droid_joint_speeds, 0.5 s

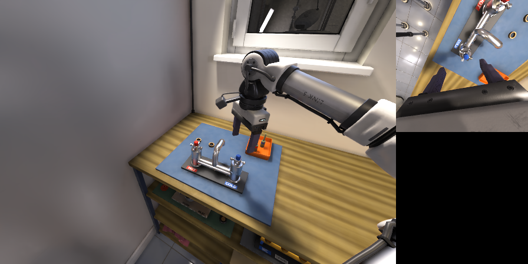R joints 64 114 -68 106 -60 102 109, 656 -25 229, 0 0 -100, 85 53 1, 80. Torso joints 498. Base. Camera 255 22 526, 79 20 -58, 25 -97 0

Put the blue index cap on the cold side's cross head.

[0.01, 0.00, 0.01, 0.00, 0.01, 0.01, 0.00, 0.27, 0.000, 0.000, 0.000, 0.000]
